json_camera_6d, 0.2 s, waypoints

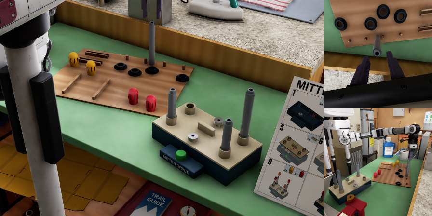R -33 -308 1480, -2 83 56, -98 -13 17, 35. Base. Camera 768, 2 -83 -56
{"arm": {"position": [-0.033, -0.308, 1.480], "rotation": [-0.217, 0.545, -0.810, -0.976, -0.135, 0.170], "gripper": 0.035}, "base": [0.000, 0.000, 0.000]}

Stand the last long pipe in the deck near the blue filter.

{"arm": {"position": [-0.034, -0.283, 1.497], "rotation": [-0.214, 0.544, -0.811, -0.977, -0.139, 0.164], "gripper": 0.035}, "base": [0.000, 0.000, 0.000]}
